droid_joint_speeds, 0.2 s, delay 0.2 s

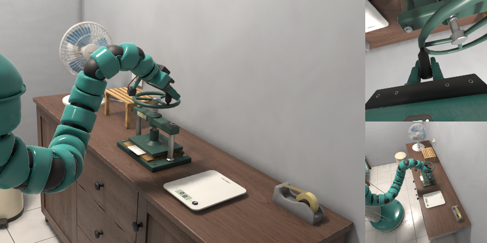R joints -5 23 -28 25 -64 -38 -7, 743 9 994, 76 1 -65, 0 100 0, 24. Torso joints 437. Camera -42 -1012 1375, 59 73 -35, 79 -61 8

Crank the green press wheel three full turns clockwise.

[-0.42, 0.00, -0.01, 0.03, -0.40, 0.02, 0.02, 0.81, 0.000]
